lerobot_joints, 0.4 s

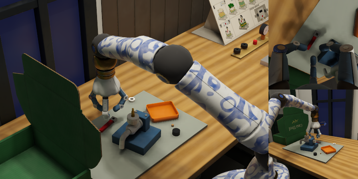R joints -19 50 -42 72 33 70 156, 621 -46 68, -1 0 -100, -100 0 1, 36, tips 0 -26 132, 22 13 133, -22 13 132. Torso joints 467. Base. Camera -108 898 957, 46 -69 -56, -84 -55 -1
{"j1.pos": -18.6, "j2.pos": 50.0, "j3.pos": -42.0, "j4.pos": 72.2, "j5.pos": 32.9, "j6.pos": 70.2, "j7.pos": 156.1, "grip.pos": 25, "thumb_x.pos": 0.0, "thumb_y.pos": -26.3, "thumb_z.pos": 132.4, "index_x.pos": 22.1, "index_y.pos": 13.3, "index_z.pos": 132.5, "middle_x.pos": -21.7, "middle_y.pos": 12.8, "middle_z.pos": 132.0, "t1.pos": 466.8, "forward.pos": 0.0, "left.pos": 0.0, "turn_left.pos": 0.0}

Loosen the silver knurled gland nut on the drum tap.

{"j1.pos": -18.5, "j2.pos": 49.9, "j3.pos": -42.1, "j4.pos": 71.8, "j5.pos": 32.7, "j6.pos": 70.8, "j7.pos": 156.2, "grip.pos": 25, "thumb_x.pos": 0.0, "thumb_y.pos": -26.3, "thumb_z.pos": 132.4, "index_x.pos": 22.1, "index_y.pos": 13.5, "index_z.pos": 131.9, "middle_x.pos": -22.7, "middle_y.pos": 12.8, "middle_z.pos": 133.0, "t1.pos": 466.8, "forward.pos": 0.0, "left.pos": 0.0, "turn_left.pos": 0.0}
